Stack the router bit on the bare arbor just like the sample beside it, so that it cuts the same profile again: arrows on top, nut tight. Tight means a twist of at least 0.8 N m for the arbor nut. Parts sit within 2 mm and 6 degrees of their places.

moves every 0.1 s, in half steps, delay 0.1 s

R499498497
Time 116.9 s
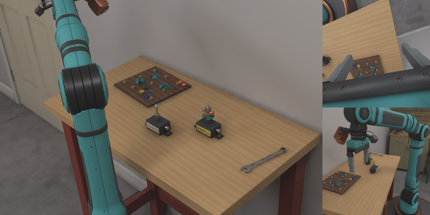C532 R403682650500600500442500581110

R517506496500488500500
R544520498500472500500
R574536500500442500500
R597548501500412500500
R608554503500388500500
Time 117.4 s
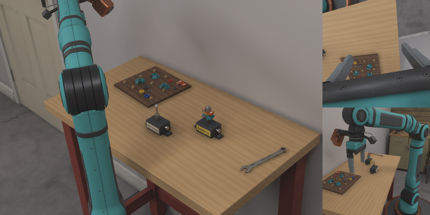C532 R410686650500600500428500569110

R610556502503376499500
R610556502503372499460
R609554501503370499460
R609556501501370498460
R609556501501370498475
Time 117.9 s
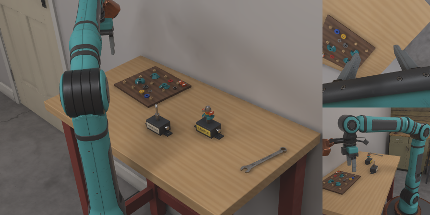C532 R431697651500600500400500494065

R609556501500370500500
R609556501500370500500
R608558503500370500500
R608558503501368498500
R608560503501368498500
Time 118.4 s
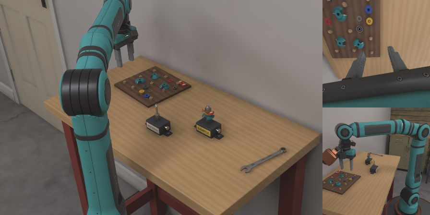C532 R452709652500600500441500419051

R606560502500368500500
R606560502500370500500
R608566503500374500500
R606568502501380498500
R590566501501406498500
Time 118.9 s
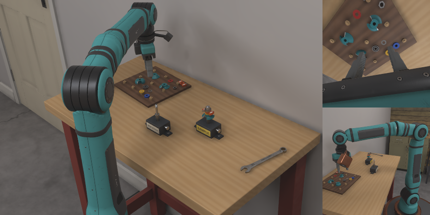C532 R473722654499600500525500403051

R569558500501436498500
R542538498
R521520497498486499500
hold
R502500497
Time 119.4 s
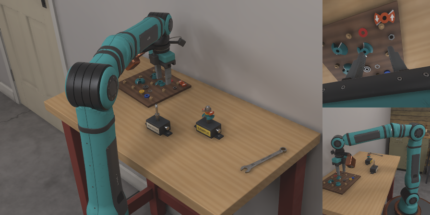C532 R484731654500600500557500418051

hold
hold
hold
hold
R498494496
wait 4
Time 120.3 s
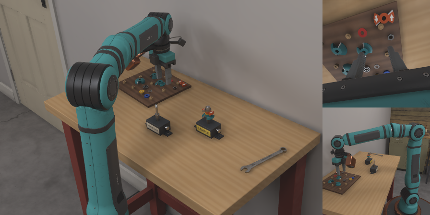C532 R484731654500600500557500418051

R489496514
R479496529
R474496536
R477498532
R484498521502498501500
hold
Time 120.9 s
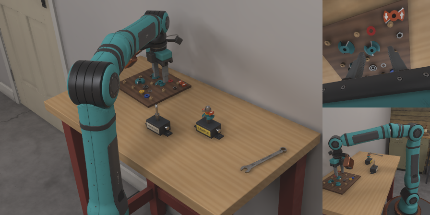C532 R481731658500600500557500418051

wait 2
R499498497
hold
R499500497
R499508497
R499518497
